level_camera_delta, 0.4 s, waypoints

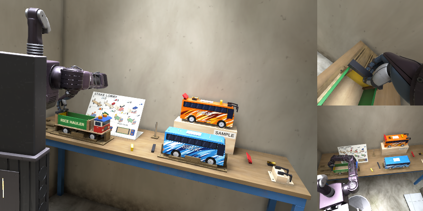R -616 423 1543, 2 100 0, -96 2 29, 14, tips 12 24 105, 20 51 105, 5 51 105, -9 35 48, -18 35 44. Base. Camera 1358, 2 20 98, 99 -11 0

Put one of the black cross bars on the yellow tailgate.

R501504500500500500486t502507499i499496499m500496499r500500500l500500500 B500500500
